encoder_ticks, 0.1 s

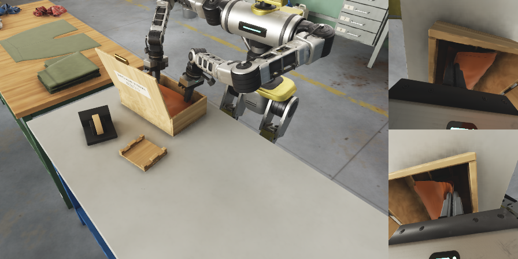R joints 64 102 -93 132 73 -57 -57, 270 -382 70, 14 6 -99, -99 0 -14, 2. L joints 79 -15 -103 94 -112 75 23, 271 -181 72, 14 -17 -98, 99 0 14, 3. Torso joints 428. Base. Camera 1009 524 780, -56 -51 -66, -67 74 0
2777,3211,994,3545,2875,1400,1402,2,2951,1877,878,3118,769,2897,2309,3,428,0,0,2048

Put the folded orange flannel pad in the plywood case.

2777,3208,997,3544,2876,1392,1404,0,2951,1877,878,3118,769,2897,2308,5,428,0,0,2048
